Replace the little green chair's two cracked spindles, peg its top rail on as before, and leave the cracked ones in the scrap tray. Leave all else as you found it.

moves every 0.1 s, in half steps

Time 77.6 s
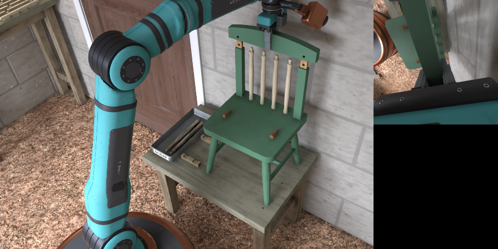C543 R553682531500600500563500578024

R496508499
R496510499
R496510497
R498510498
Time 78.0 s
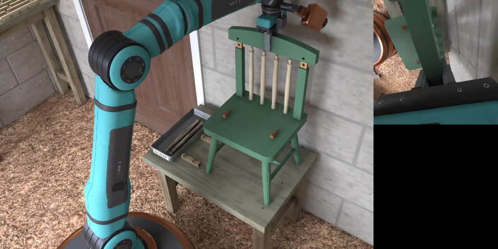C543 R553684531500600500563500578024

R498510498
R498512498
R498514498
R496512499
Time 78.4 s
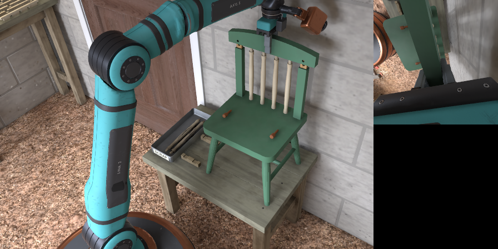C543 R553686531500600500563500578024

R496510499
R496510499
R498510498
R498510498
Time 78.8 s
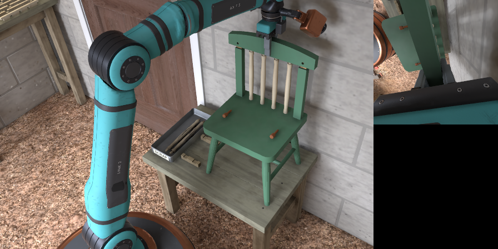C543 R553688532500600500563500578024

R498512498
R498512498
R498510500
hold
